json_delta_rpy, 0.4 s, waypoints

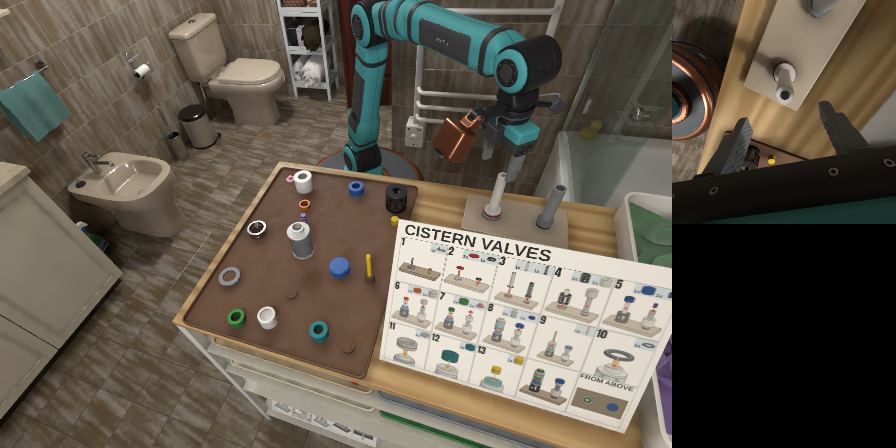R 725 201 188, 0 1 -100, 98 18 0, 74. Base. Camera 1304 -191 737, -67 2 -74, 15 98 -11

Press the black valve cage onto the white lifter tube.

{"arm": {"position": {"x": -68.7, "y": -132.8, "z": -44.1}, "rotation": {"roll": -0.5, "pitch": 0.0, "yaw": 29.7}}, "base": {"forward": 0.1, "left": 0.2, "turn_left": 0.0}}
